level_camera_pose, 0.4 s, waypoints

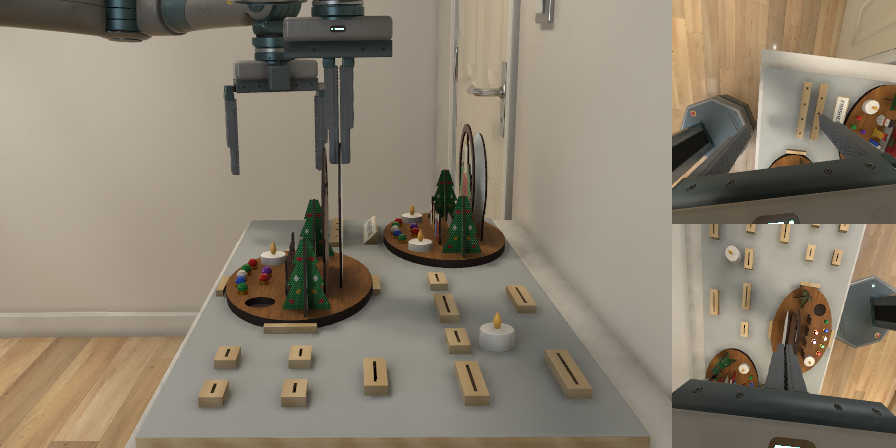R 3 148 953, 0 100 0, -100 0 2, 2. L -97 208 1227, 0 100 0, 97 0 24, 128. Camera 343, 0 24 97, 100 2 0
R501537488500600500400500502002 L476552557500600500597500524128

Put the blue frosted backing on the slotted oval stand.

R500539488500600500400500502000
